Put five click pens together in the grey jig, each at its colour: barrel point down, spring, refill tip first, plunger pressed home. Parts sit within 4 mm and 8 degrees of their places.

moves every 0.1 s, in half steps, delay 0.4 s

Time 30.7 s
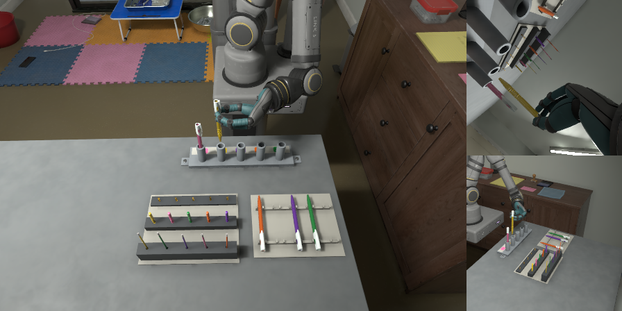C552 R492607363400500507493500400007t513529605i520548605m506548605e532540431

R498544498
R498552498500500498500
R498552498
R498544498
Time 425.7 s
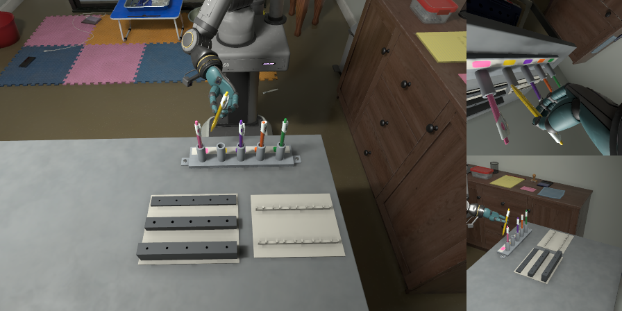C552 R491614374485500401594531486006t513529605i520548605m505547605e514548462

R500500484
hold
R500500498
hold
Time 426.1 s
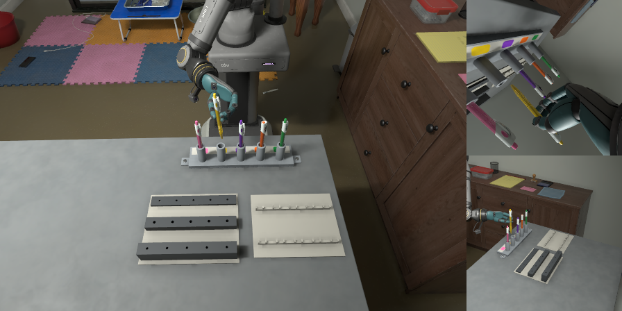C552 R491612367486500401599500486006t513529605i520548605m505547605e510554455

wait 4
R500498500
hold
hold
hold
R500506500499500508500
R500514500500500516500
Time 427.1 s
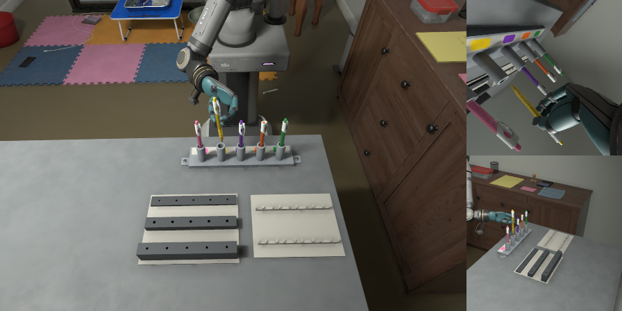C552 R491612365486500401599500486006t513529605i520548605m505547605e510554454

R500520500
R500526500
R498534500500500502500
R498544498
R500552498t499507498m500496498
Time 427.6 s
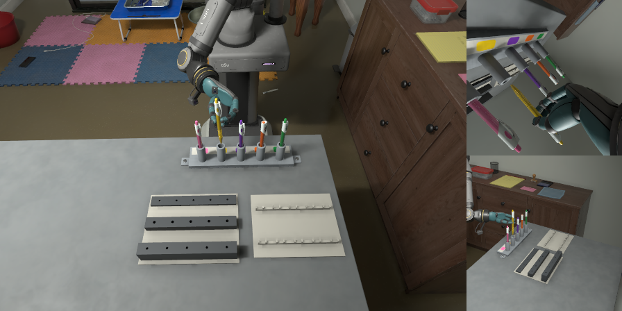C552 R491613365486499401599505486006t513529605i520548605m505547605e511555454

R500552500
R498544500
R498532500
R498520500
